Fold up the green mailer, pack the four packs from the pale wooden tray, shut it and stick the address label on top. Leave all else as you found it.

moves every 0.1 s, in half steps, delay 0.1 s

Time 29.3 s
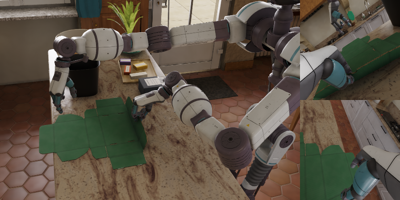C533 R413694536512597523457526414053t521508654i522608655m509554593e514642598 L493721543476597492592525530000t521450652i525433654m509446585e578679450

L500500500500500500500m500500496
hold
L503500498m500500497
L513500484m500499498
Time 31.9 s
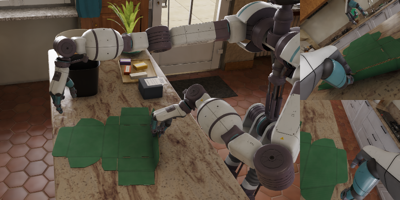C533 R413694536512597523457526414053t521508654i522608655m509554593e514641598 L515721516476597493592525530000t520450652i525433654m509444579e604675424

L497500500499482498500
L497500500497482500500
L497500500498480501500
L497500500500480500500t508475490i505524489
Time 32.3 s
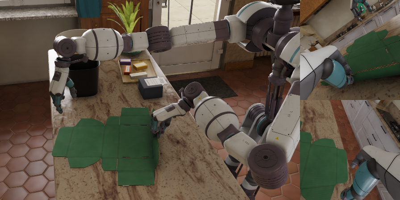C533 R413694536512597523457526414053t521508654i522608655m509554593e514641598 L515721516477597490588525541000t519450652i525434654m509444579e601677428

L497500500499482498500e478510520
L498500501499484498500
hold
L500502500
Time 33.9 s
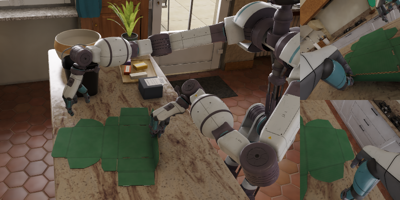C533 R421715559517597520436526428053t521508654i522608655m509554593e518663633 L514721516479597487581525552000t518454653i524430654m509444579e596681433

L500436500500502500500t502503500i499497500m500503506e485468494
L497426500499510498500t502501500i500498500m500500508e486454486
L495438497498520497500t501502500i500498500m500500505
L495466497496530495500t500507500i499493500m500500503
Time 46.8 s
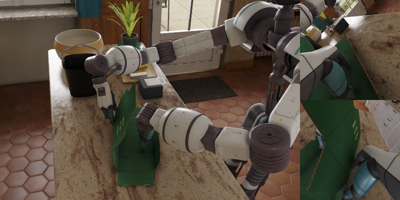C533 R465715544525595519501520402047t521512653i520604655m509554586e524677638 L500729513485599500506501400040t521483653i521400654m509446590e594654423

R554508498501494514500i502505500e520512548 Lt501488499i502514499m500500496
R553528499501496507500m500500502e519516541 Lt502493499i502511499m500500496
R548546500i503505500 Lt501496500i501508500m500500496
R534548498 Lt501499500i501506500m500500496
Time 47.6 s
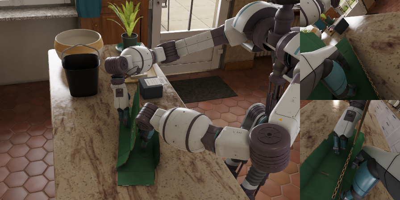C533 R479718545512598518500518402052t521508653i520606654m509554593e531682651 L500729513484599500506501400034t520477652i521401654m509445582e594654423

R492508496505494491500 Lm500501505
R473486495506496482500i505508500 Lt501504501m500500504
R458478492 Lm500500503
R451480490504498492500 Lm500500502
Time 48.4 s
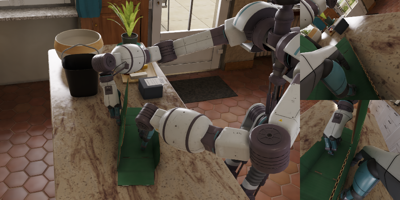C533 R469713544520596520502520402055t521508653i525613654m509554593e525677641 L500729513484599501505501400033t520477653i521401655m509446590e594654423

R473514498i499497501
R476514499i497496500
R478514497
R479516496
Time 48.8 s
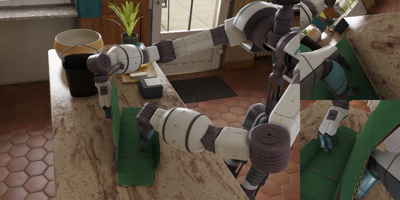C533 R464714544520596520503520402054t521508653i524610655m509554593e524676638 L500729513485599500505501400033t520477653i521401654m509446591e594654423

R479518496
R478520497t500498500i499502500
R482520516t500495500i499505500
R489522544497498500500i500504500
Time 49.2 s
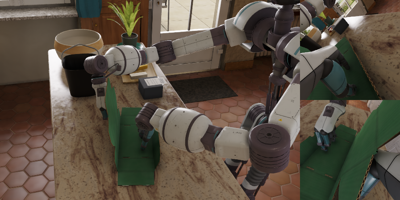C533 R461716544520596520503520402054t521507653i522609655m509554593e523675635 L500729513485599500505501400033t520477653i521401654m509446591e594654423

R493524569493498498500
R495528583492498496500
R495528591492500496500e524510573
R495528588493498498500
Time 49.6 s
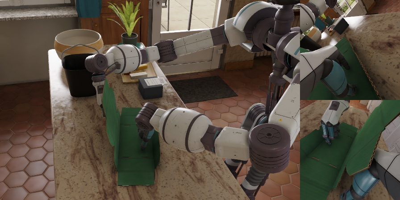C533 R460720559521596516504516401060t521503653i522613655m509554593e528678649 L500729513485599500505501400033t520477653i521401654m509446591e594654423

R495524581493498498500
R495524568495498497500
R495516542
R495512517499500498500
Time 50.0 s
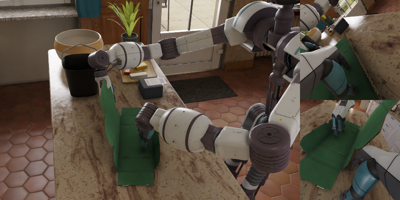C533 R460724574521597512505511401060t521503653i522613655m509554593e532679658 L500729513485599500505501400033t520477653i521401654m509446591e594654423

hold
hold
hold
hold
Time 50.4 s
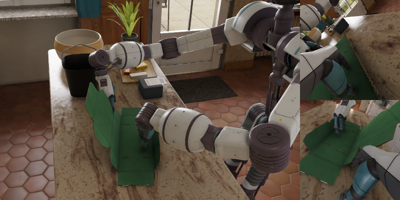C533 R460724576522597511505510401060t521503653i522613655m509554593e533680659 L500729513485599500505501400033t520477653i521401654m509446591e594654423

R495506497
R496510495
R498514497
R496514498
R496510498
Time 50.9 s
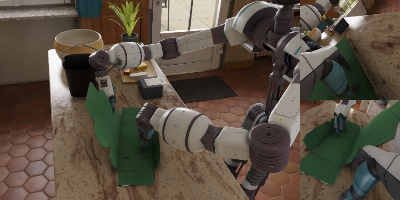C533 R460726576522597511505510401060t521503653i522613655m509554593e533680659 L500729513485599500505501400033t520477653i521401654m509446591e594654423

hold
R496506498
hold
R500506500
R514506502498502501500i500500499
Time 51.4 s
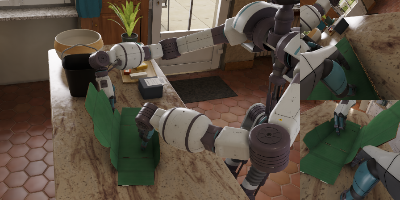C533 R460726576522597511505510401060t521503653i522613655m509554593e533680659 L500729513485599500505501400033t520477653i521401654m509446591e594654423

R527504502498502504500
R534504504498502504500
R537502501497502505500i500501500
R539502495493502508500
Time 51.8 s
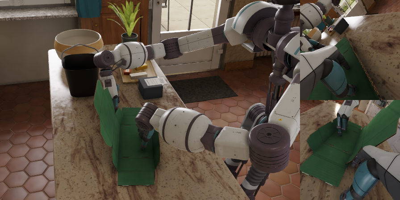C533 R466726576519598510503509400060t521503653i521613654m509554593e537682665 L500729513485599500505501400033t520477653i521401654m509446591e594654423

R543500487491502512500
R546496484490500513500
R544496481491500512500
R535496470494500512500e520504528
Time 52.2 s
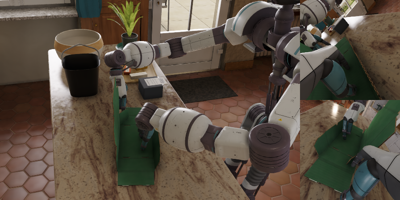C533 R475725575511599504501504400061t521503653i521613654m509554593e544685675 L500729513485599500505501400033t520477653i521401654m509446591e594654423

R529498459497500515500i500500501
R526500452498498517500
R519500447499498521500
R507504431498500527500i501501500
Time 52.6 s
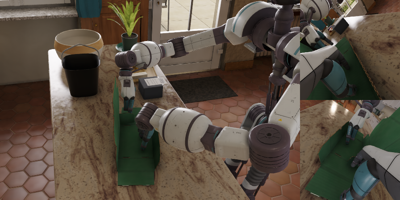C533 R482723568500600502501502400061t521503653i521613655m509554593e547686679 L500729513485599500505501400033t520477653i521401654m509446591e594654423

R491508421498500530500
R474512429498500527500
R463514447499500521500
R466514466500500513500
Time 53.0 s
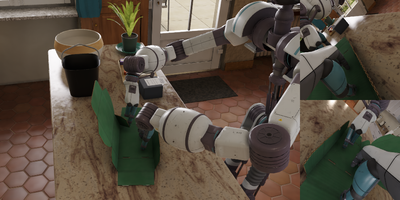C533 R481723553480598501501501400060t521503653i522613655m509554593e545690673 L500729513485599500506501400033t520477653i521401654m509446591e594654423

R478510485
R503502508499500496500i499501499
R525496531500500487500
R528494552501500479500
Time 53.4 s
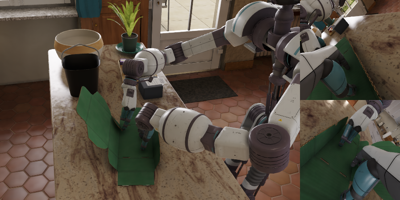C533 R478724550476597501501501400061t521503653i522614655m509554593e544691670 L500729513485599500505501400033t520477653i521401654m509446591e594654423

R518496562502500473500
R504502560502500473500
R493506549501500476500
R489506537501500482500i500499500
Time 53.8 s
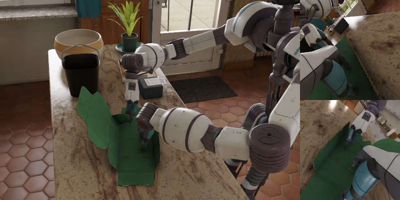C533 R483723562491600501501501400061t521503653i521614654m509554593e547687678 L500729513485599500506501400033t520477653i521401654m509446591e594654423

R484506528502500486500
R481508525503500488500
R487506528
R521504537507500505500
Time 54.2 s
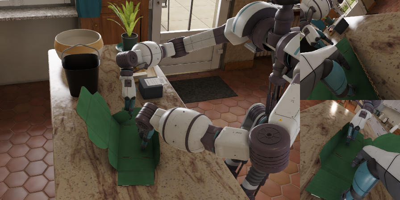C533 R482723569501600501501501400061t521503653i521613654m509554593e547686679 L500729513485599500505501400033t520477653i521401654m509446591e594654423

R558498548513502520500
R585496555517502528500
R595494555516502530500
R600502549513500523500
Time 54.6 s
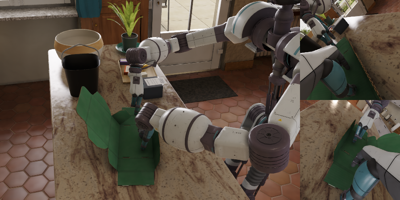C533 R492722579490599509499509400061t521503653i521613654m509554593e555681692 L500729513485599500505501400033t520477653i521401654m509446591e594654423

R599508532510500515500
R591516505
R572520481500500500500
R536524461490498497500
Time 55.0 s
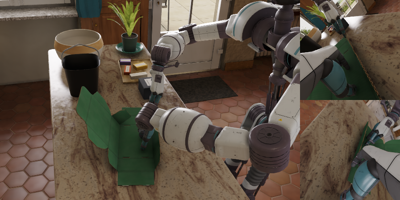C533 R513723586477596516497516401061t521502653i521613654m509554593e566675706 L500729513484599500506501400033t520477653i521401654m509446591e594654423

R505522455488496497500e499520488
R494514469
R493506488496500498500
hold
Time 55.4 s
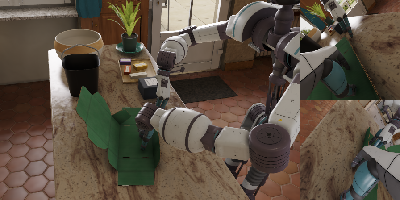C533 R518726579477597510499510401061t521503653i521613654m509554593e566678704 L500729513485599500505501400033t520477653i521401654m509446591e594654423

hold
R477500500500498497500
R460498498499498496500
R449498497498498494500
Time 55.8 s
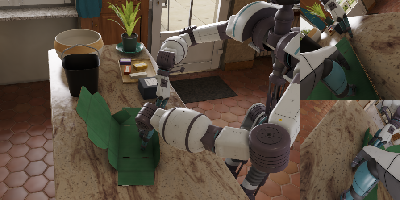C533 R517726579478597509499509400061t521503653i521613654m509554593e566678704 L500729513484599500506501400033t520477653i521401654m509446591e594654423

R449500497497498492500
R449500490495500491500
R448498483494500487500
R445496479493500485500m500501500
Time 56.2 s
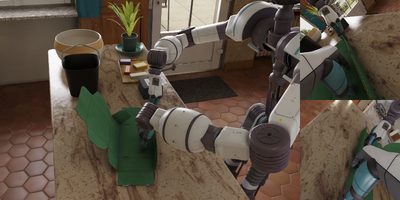C533 R508725579482598506501506400061t521502653i521613654m509554593e563679701 L500729513485599500506501400033t520477653i521401654m509446591e594654423

R446496477493498485500
R454496468496500485500
R464498457499500483500i500501500
R469498451501500482500
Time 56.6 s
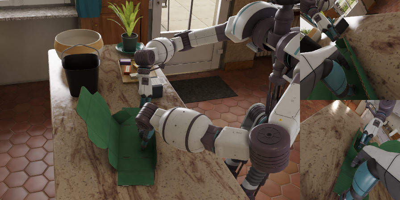C533 R499723574493600501502501400061t521502653i521612654m509555593e557682693 L500729513485599500506501400033t520477653i521401654m509446591e594654423

R473498447502500480500
R488502433503502475500
R504506421504502469500
R520510428502500470500i499502500
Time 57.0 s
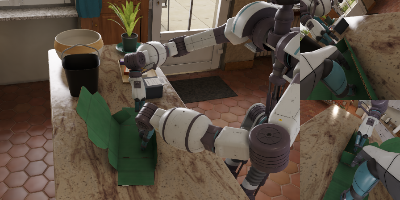C533 R496722563508600502502502400061t521502653i522613654m509555593e548686680 L500729513485599500505501400033t520477653i521401654m509446591e594654423

R529512446501500476500
R529512469502500486500
R520512484501500494500
R492504503500500503500
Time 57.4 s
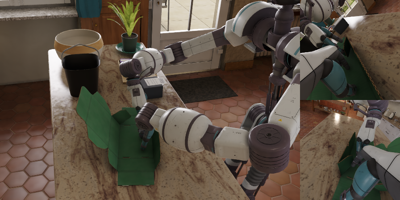C533 R502724551525597503503503400061t521503653i521614655m509555593e544690669 L500729513485599500505501400033t520477653i521401654m509446591e594654423

R466498522499500511500i501500501
R454492544499500518500m500499500
R462496558499500524500
R476500557499500524500i500499500
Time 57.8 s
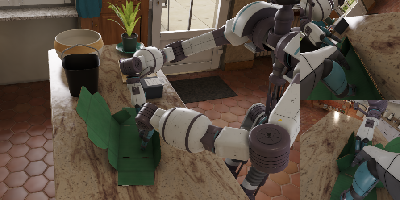C533 R498723556518598503502502400062t521503653i521614655m509555593e545689672 L500729513485599500505501400033t520477653i521401654m509446591e594654423

R488504550499500521500i500499499
R497506538500500516500
R501506530500500513500
R505508526500500510500
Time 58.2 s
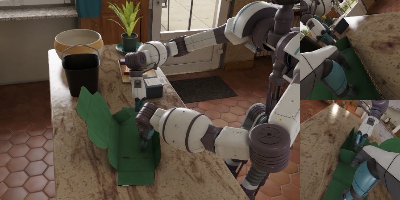C533 R495722567502600502502502400061t521502653i521613655m509554593e551686684 L500729513485599500506501400033t520477653i521401654m509446591e594654423

R507508525500500510500
R505506516
hold
hold
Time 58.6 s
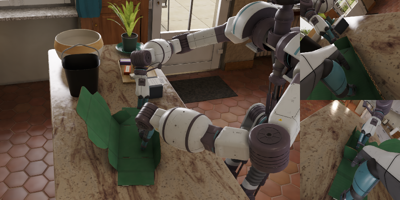C533 R497723572495600502502502400061t521502653i521613654m509554593e555684690 L500729513485599500505501400033t520477653i521401654m509446591e594654423

hold
hold
R494474505e493480508 L499518496
R492440506t500501500i500497500 L499494498t501505500i501501500m500500501
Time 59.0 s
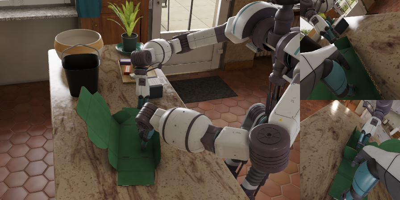C533 R497723572495600502502502400061t521503653i521613654m509554593e555683691 L500729513485599500506501400033t520477653i521401654m509446591e594654423

R489414493t500505500i500494500 L499464498t501506500i501500500e498470497
R495416471t500508500i500491500 L500430500t500505500i500498500m500500502e499456493
R494444438500498497500t500511500i500490500 L504406499t500503500e501450492
R492484409499496496500t500511500i500494500 L510410497i500499500e504456489
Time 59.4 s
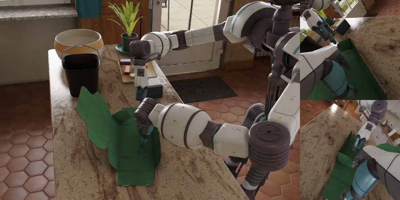C533 R495705569495600501502501400051t521508653i521606654m509554593e548678686 L499718513485599499506500400040t521483653i522401655m509446593e594647421

R486506392499498493500t500503500i500495500 L519432470497498500500t500504500i500496500
R482506387499498496500t500503500i500497500 L534458440t500507500i500493500
R485506387500498497500t500498500i500499500 L551486419497498502500t500510500i500490500
R488510392500498497500t501506500i501494500m500500499 L560498412495498504500t500510500i500490500e584488451
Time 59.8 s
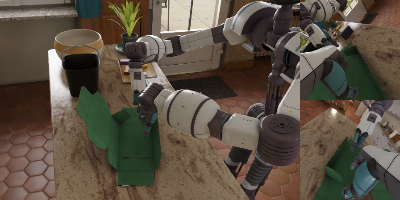C533 R492704547498600501504501400041t521515653i521599654m509554593e537683665 L504705505484599497506498400048t521489653i521395655m509446593e603641414

R491530408499498498500t500501500i500499500m500501500 L563504409495498504500e586488455
R492560432499498498500t500502500i500498500 L560506412494498502500i500497500e587490459
R496590465i500502500m500500501 L560510414496498501500e588494463
R497600490i500501500 L557506414494498502500e589492468
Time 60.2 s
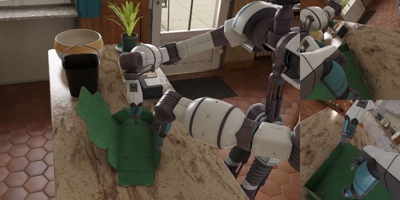C533 R491709530500600501505501400038t522517653i522597654m509555593e533686653 L515705488481598494508495400060t521497653i521387655m509446593e618639407

R501592502 L557504411494496502500e590490472
R504576502 L557512417494498502500e584494477
R504558502498500501500 L542540437e560504486
R501548502 L521574463e528518496
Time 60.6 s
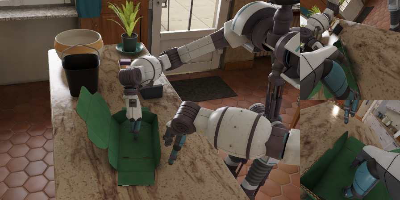C533 R490727529500600500505500400038t521517653i522598654m509554593e537693652 L527705470478597490510492401060t521497653i521387655m509446593e637637400

R500544503t500501500 L498592484499498498500
Ri500502501 L478590495
L465570497
Rt501502500i500503501 L461544495
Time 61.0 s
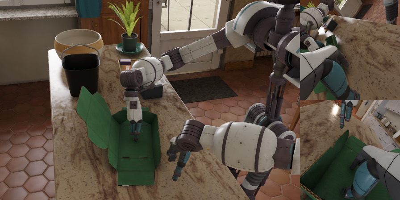C533 R491728528499600499505500400038t521517653i521596654m509554593e538693651 L529721465478597489511491401060t521497653i521387655m509446593e638642401

L470518498
hold
Ri500504501
Rt501503501
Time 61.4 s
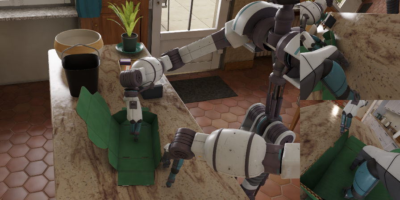C533 R490728529500600499505499400038t521517653i521597654m509554593e538693652 L525727465478597488511491401060t521497653i521387655m509446593e634645402

hold
Rt502503501i501505501
L490498497
L486498496
hold
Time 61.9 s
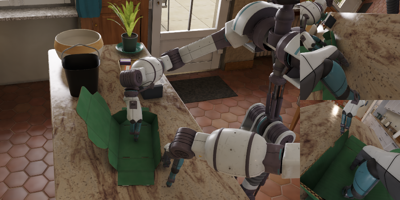C533 R490728529500600499505499400038t521518653i522597655m509554593e538693652 L525727465478597488511490401060t521497653i521387655m509446593e634645402

L489500496
Ri500505500
hold
hold
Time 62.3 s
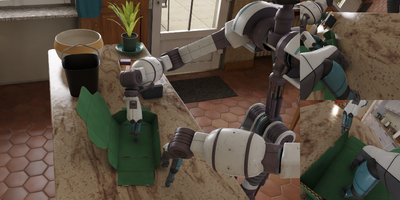C533 R490728529500600499505499400038t521518653i522597655m509554593e538693652 L524727465478597488511490401060t521497653i521387655m509446593e633645402

Ri500505501 L478502497503500498500
L462500497503502495500
Ri500506501 L453502496505502493500e456500512
L452500497505500493500
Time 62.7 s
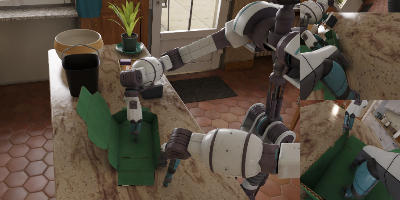C533 R490728529499600499505499400038t521518653i521597654m509554593e538693652 L521726464479597490510492401060t521497653i521387655m509446593e630646403

L450498501505500491500
L447498507507502489500
L443498512509500488500
Rt502502500 L441496516507500487500i498498499
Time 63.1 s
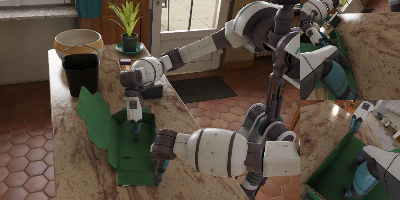C533 R490728529499600499505499400038t521518653i522597655m509554593e538693652 L512725465485599495508496400059t521497653i523389655m509446593e620647407

L450496524505500483500i498498499
Ri500507501 L459496535501500482500
Ri499507501 L464498541501498482500e436492535
L468496546499498480500
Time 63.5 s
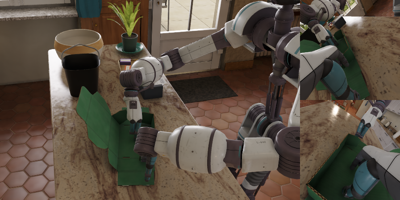C533 R490728529499600499506499400038t522518653i522598655m509554593e538694652 L503724471496600499508499400060t521497653i521387654m509446593e606648413

L480500559500500474500
L497508577501500469500i500498500
L513512568499500470500
L523512551500500477500e474500518
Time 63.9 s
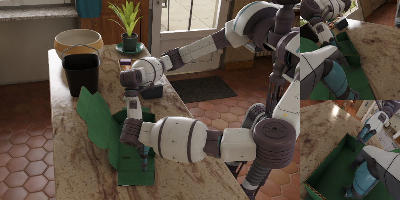C533 R490728529500600499506499400038t521518653i521597655m509554593e538693652 L501723484514599499508498400060t521497653i521387654m509446593e593648422

Ri499508500 L524512530502500486500
L517512515502500493500
L493504491501500502500
L469496471500500510500i501500501
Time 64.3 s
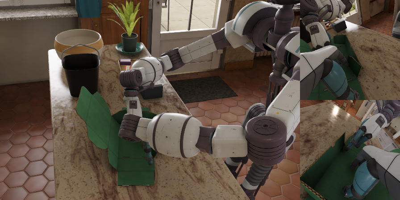C533 R490728529500600499506499400037t521518653i521598655m509554593e538694652 L507725492525597499508497400061t521497653i520386654m509446593e590649424

Rt502501501 L461492447499500518500
L468498436499500524500i501501501e531492475
L482502435501500524500e541492468
L494504444501500520500i500501499
